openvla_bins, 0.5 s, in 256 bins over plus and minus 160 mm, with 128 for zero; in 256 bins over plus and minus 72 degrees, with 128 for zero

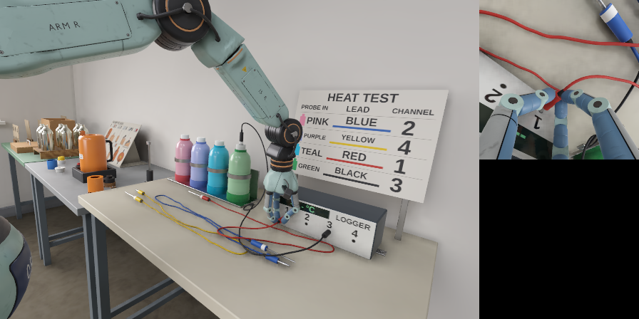R 113 167 714, 0 96 29, -88 -13 45, 8, tips 0 -15 146, 8 8 148, -7 7 147. Base. Camera 345, 6 -98 -20

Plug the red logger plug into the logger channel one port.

123 132 128 135 125 126 90 128 110 120 142 137 116 103 144 112 128 128 128
